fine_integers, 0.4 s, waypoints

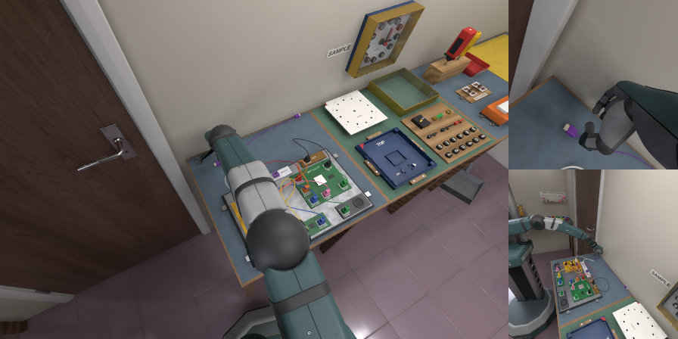R -64 769 27, 6 1 -100, -22 98 0, 10, tips 18 29 106, 18 64 107, 7 43 74. Base. Head 77 58. Camera -45 240 742, 11 51 -85, 98 -22 0
-6449,76869,2674,-3419,30650,104,1015,1769,2860,10641,1768,6413,10736,654,4337,7368,0,0,0,13499,10187

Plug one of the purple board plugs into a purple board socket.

-6278,75805,1474,-3413,30636,125,1069,1734,2840,10625,1708,6510,10773,649,4352,7407,0,0,-12,13475,10188
